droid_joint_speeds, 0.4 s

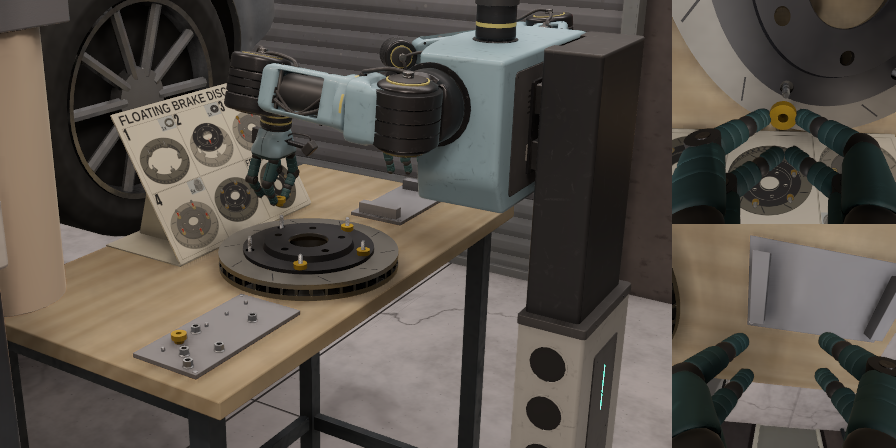R joints 93 78 -99 119 -90 89 -58, 382 -324 968, -10 -2 -99, 17 -99 0, 59, tips 19 -37 131, 19 38 131, -19 37 131, -19 -37 131. L joints 93 0 -105 66 93 -75 -22, 522 -49 951, 10 0 -99, -2 100 0, 18, tips 19 16 130, 19 -18 131, -19 -7 127, -19 9 128. Torso joints 735. Base. Camera -565 1375 1546, 52 -78 -35, -84 -55 0

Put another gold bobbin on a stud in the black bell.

[0.00, 0.00, 0.00, 0.00, 0.00, 0.00, 0.00, 0.48, 0.000, 0.000, 0.000, 0.000, 0.000, 0.000, 0.000, 0.000, 0.000, 0.000, 0.000, 0.000, -0.03, 0.04, -0.03, 0.10, -0.04, 0.04, 0.07, 0.96, 0.000, 0.004, 0.002, 0.000, -0.004, 0.001, 0.000, -0.006, 0.002, 0.000, 0.004, 0.000, 0.000, 0.000, 0.000, 0.000]
